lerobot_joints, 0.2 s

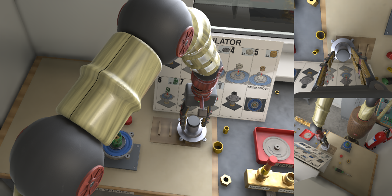R joints 31 29 34 81 1 35 -34, 554 -306 72, 1 0 -100, -5 100 0, 58. Torso joints 253. Camera -37 -179 950, 61 4 -79, 7 -100 1
{"j1.pos": 30.6, "j2.pos": 28.6, "j3.pos": 34.1, "j4.pos": 81.5, "j5.pos": 0.9, "j6.pos": 35.3, "j7.pos": -34.0, "grip.pos": 44, "t1.pos": 253.3}

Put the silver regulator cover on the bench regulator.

{"j1.pos": 30.6, "j2.pos": 28.9, "j3.pos": 34.3, "j4.pos": 81.4, "j5.pos": 0.9, "j6.pos": 34.7, "j7.pos": -34.0, "grip.pos": 44, "t1.pos": 253.3}
